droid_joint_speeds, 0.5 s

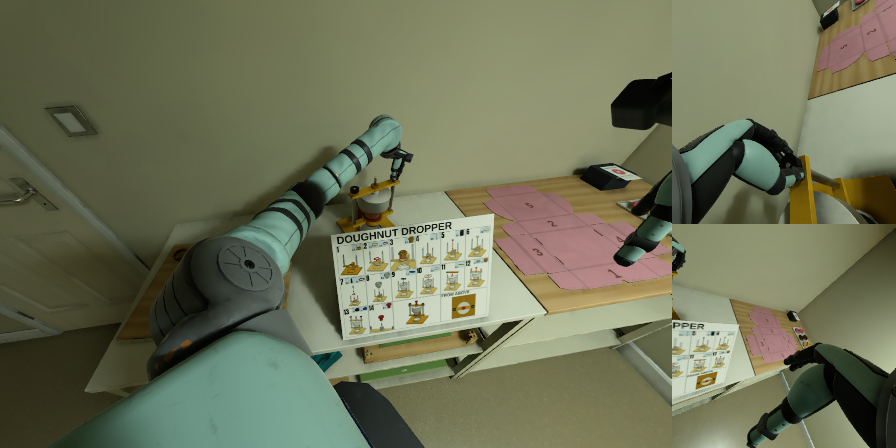R joints 137 46 -92 107 -110 92 -118, 406 10 482, 0 0 -100, 100 0 0, 81, tips 13 -10 103, 18 89 104, 3 90 105. L joints 50 51 -11 62 65 -87 42, 626 479 244, 0 0 -100, -95 -30 0, 19, tips 17 -24 104, 18 -56 105, 3 -56 104. Torso joints 320. Base. Head 52 41. Camera 73 68 655, 42 59 -69, 79 -61 -4

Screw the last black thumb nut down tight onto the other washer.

[0.00, 0.01, 0.00, 0.01, 0.00, 0.00, 0.00, 0.00, 0.000, 0.000, 0.000, 0.000, 0.000, 0.000, 0.000, 0.000, 0.000, 0.04, 0.01, 0.09, -0.19, 0.35, 0.07, -0.80, 0.97, -0.002, 0.000, 0.001, 0.000, 0.000, 0.000, 0.000, 0.000, 0.000, 0.000, 0.000, 0.000, 0.000, 0.00, 0.00]
